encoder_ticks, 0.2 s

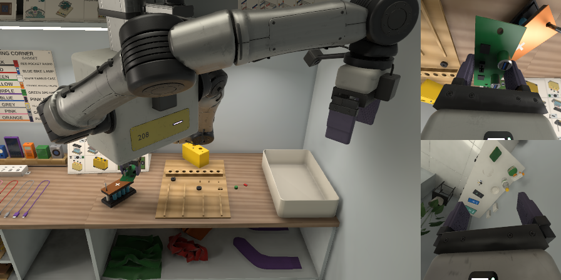R joints 122 0 -104 55 -56 98 -128, 579 32 723, 0 0 -100, 0 100 0, 94. L joints -26 26 -124 96 -36 -90 -103, -344 134 142, 0 0 -100, -78 -63 0, 59. Torso joints 586. Base. Camera 735 -486 944, -60 64 -47, 72 69 2
3432,2053,863,2668,1405,3162,597,94,1753,2347,633,3140,1637,1020,880,59,586,0,0,2048

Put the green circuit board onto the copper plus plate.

3432,2052,863,2668,1405,3162,597,94,1731,2290,631,3085,1655,1014,703,49,586,0,0,2048
